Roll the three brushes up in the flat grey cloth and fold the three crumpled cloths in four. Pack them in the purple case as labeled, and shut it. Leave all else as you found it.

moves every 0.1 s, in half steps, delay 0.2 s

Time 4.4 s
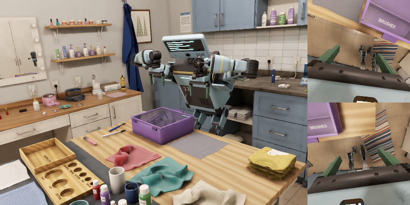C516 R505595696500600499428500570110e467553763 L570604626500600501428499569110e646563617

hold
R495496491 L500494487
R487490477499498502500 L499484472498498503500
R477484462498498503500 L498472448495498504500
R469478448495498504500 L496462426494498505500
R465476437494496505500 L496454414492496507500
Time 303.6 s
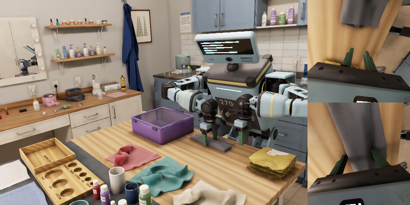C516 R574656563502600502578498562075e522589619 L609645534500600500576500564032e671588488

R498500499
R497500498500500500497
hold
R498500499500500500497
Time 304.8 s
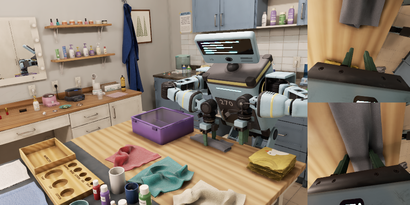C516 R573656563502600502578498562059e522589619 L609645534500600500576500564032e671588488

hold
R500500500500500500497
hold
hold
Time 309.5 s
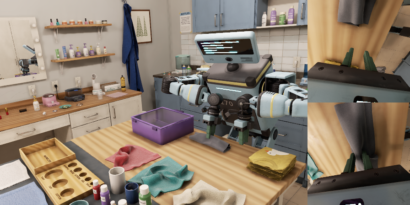C516 R573647563480597484575526560022e524579618 L609645534500600500576500564032e671588488

R502490501489500514507
R500496500494500508507
R500500500499500502507
R500500500500500500507
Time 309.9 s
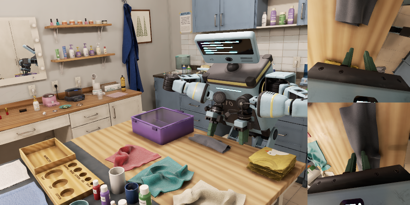C516 R573644563468591474571541557016e526575615 L609645534500600500576500564032e671588488

R500500500500500500507
R500500500500500500507
R500500500500500500507
R500500500500500500507
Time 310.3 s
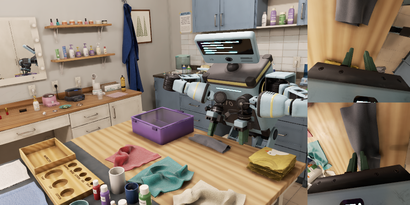C516 R573644563467591474571542557010e527575615 L609645534500600500576500564032e671588488

R500500500500500500507
R498498503502500497510 L494500501500500500509
R488494509506500492511 L484498501499500502500
R478492516510500487537 L473496502498502503520
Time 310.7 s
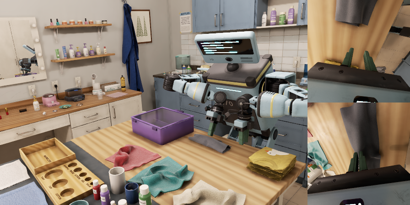C516 R573644563467591474571542557004e527575615 L609645534500600500576500564032e671588488

R467488523515500481500 L459494504498504503500
R464488527517500478540 L451494505496504502521
R461490531516500479540 L451496508496502502500
R461498533515500484540 L456498511498502503514
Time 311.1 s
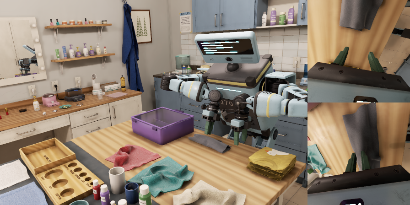C516 R569642566475595480574532559015e521575622 L604644535498600499577502563060e666588488

R461504533513500487540 L459502517
R460508535510500487540 L461504518500500500512
R460510535509500489540 L463504519
R463512535507500491540 L465508519500500500508
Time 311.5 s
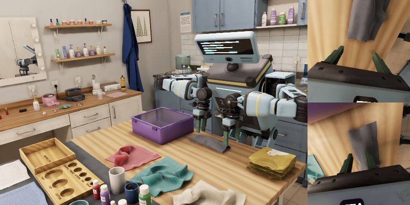C516 R560642574489599491577514562051e513578637 L593644538497600497578504562094e652588490

R468518528508500493536e486508537 L469514517
R477528520506500495500e490510525 L476524512e475506506
R490540510 L488538506
R496546505 L497544500
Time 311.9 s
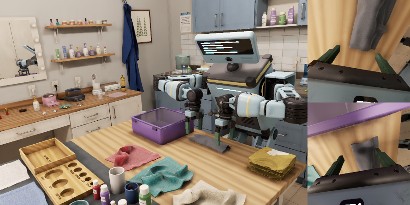C516 R553644580496600496578506562101e510580644 L586646541497600497578504562108e646589491

R500538500 L500538500
R501524498 L500524500
R500510500 L500512500
hold
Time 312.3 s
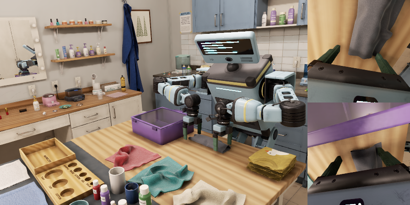C516 R551653581497600498578504563108e509585645 L585655542497600497578504562108e644594492

R500500500
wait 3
R500502500
R500504500 L500502500
R500504500 L500504500
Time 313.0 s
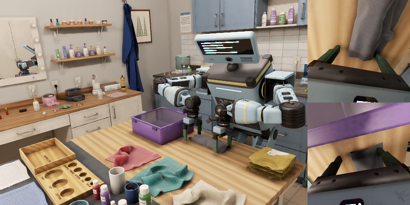C516 R551654581497600498578504563108e509586645 L585656542497600497578504562108e644594492

R500504500 L500504500
L500502500
R500502500 L500504500
R500504500
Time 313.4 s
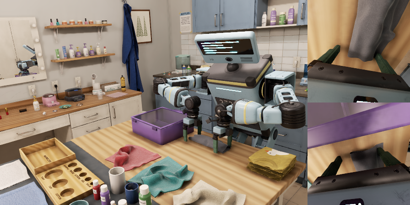C516 R551655582497600498578504563108e509586645 L585656542497600497578504562108e644594492

L500502500
R498504499 L500502500
hold
hold
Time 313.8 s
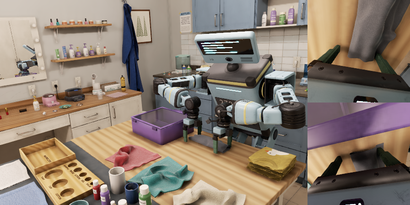C516 R551656582497600498578504563108e509587645 L585657542497600497578504562108e644595492

hold
L500504500
R500504500
R505504504 L505502504
R511504509 L511502509
R514502511 L514504511
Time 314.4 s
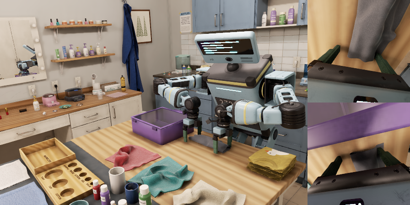C516 R551656581497600498578504563108e509587645 L585657542497600497578504562108e644595492

R515504514 L516504512
R515504514 L516504512
R515504514 L516504512
R516504512 L514504511
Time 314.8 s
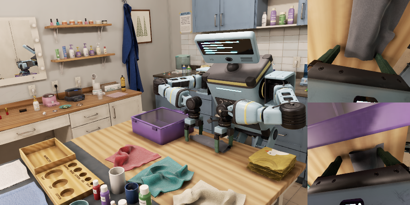C516 R554656583497600498578504563108e509587645 L587657544498600497578504562107e645595492

R516504512 L514504511
R516504512 L516504512
R513504513 L514504511
R508504509 L509504507
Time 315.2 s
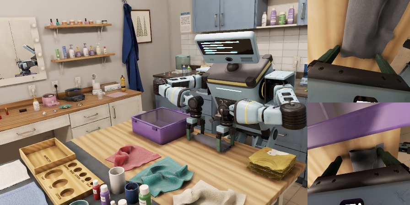C516 R557656586497600498578504562108e509587645 L591657547498600498578503562107e645595492

hold
hold
hold
hold
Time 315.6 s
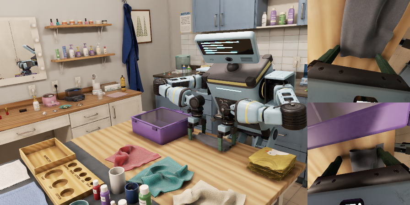C516 R559656588497600498578504562108e509587645 L593657548498600498578503562107e645596492

R500498500 L501498498
R502494501500500500497 L500494497500500503496
R502488501 L498488496
R502484504501500498488 L495484494500500500490
R505488506 L493486489502500497486
R508494506502500497496 L491490485502500497489
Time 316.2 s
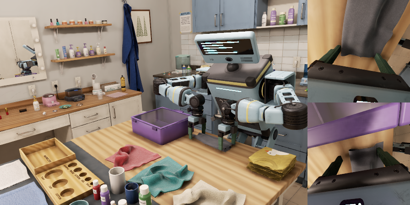C516 R559654588497600498578503562099e509587645 L592655548497600498578504562097e646595492

R509496507 L492494484502498497500
R508498506501500498500 L496496489
L496498495
R500500500501500498500 L498500499
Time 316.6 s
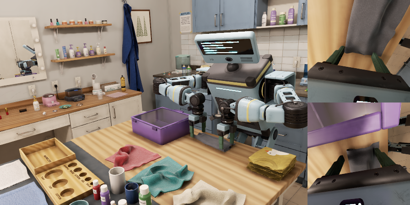C516 R561653589499600500578501563092e509586645 L591653545499600500578501563082e647594491

R500500500
hold
hold
R500502500 L500502500
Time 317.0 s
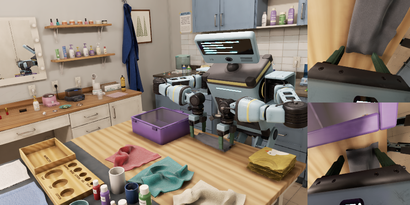C516 R561653590500600500578500562092e509586645 L590653544499600500578501563082e647594491

R500504500500500500497 L498506499500502500497
R500508500 L498510499
R500508500 L498512499501500498500
R500508500 L498512499
R501510498 L498512499
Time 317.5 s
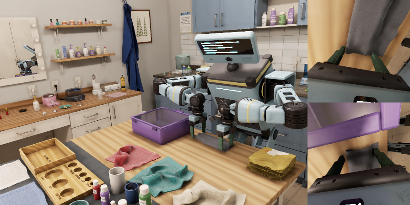C516 R561654590500600500578500562089e509587645 L590655544499600500578501562079e647594491

R501508498 L498510499
R500506500 L498508499500500500497
L500504500500500500508
hold
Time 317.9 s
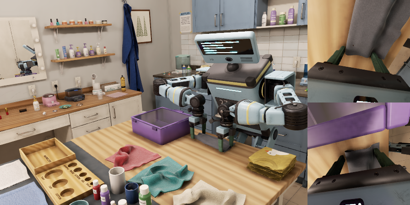C516 R561655589500600500578500563089e509588645 L590657544500600500578500562076e647596492

hold
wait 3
R498500499500500500490 L498500499500500500492
R495500496500500500481 L498500499500500500490
R495500496 L500500500500500500492
